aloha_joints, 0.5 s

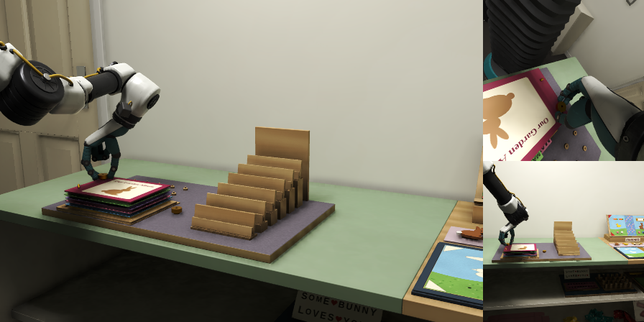R joints 14 37 80 72 -105 -100, 371 -380 79, 0 0 -100, -19 98 0, 21, tips 15 28 124, 24 64 126, 6 64 125, -10 40 66, -22 40 59. Torso joints 432. Base. Camera -793 -989 400, 95 21 -23, 21 -98 -1
[0.250, 0.639, 1.397, 1.259, -1.827, -1.743, 0.22, 0.015, 0.028, 0.124, 0.024, 0.064, 0.126, 0.006, 0.064, 0.125, -0.010, 0.040, 0.066, -0.022, 0.040, 0.059, 0.432, 0.000, 0.000, 0.000]

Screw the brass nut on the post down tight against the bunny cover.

[0.183, 0.687, 1.453, 1.326, -1.701, -1.595, 0.01, 0.017, 0.043, 0.119, 0.023, 0.055, 0.123, 0.006, 0.056, 0.121, -0.010, 0.040, 0.063, -0.021, 0.040, 0.057, 0.432, 0.000, 0.000, 0.000]
